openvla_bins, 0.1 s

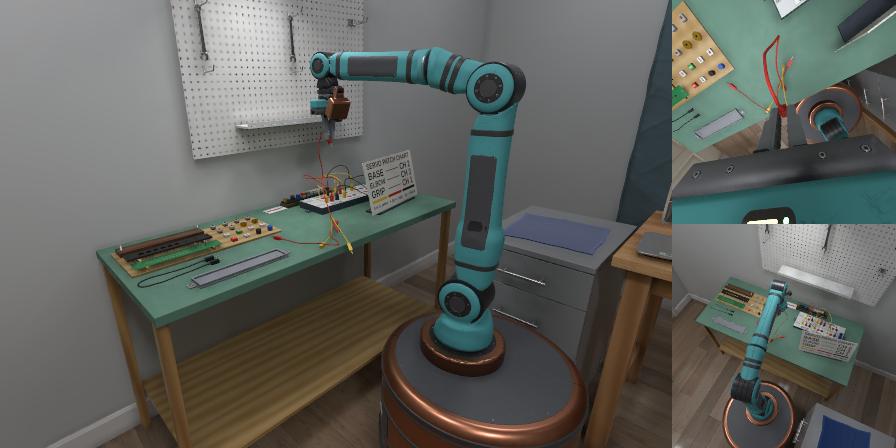R -24 -302 1332, 4 95 31, 89 -17 41, 10. Base. Camera 1252, -2 -94 -34

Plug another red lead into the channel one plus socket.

119 113 121 132 130 131 16 128 128 128
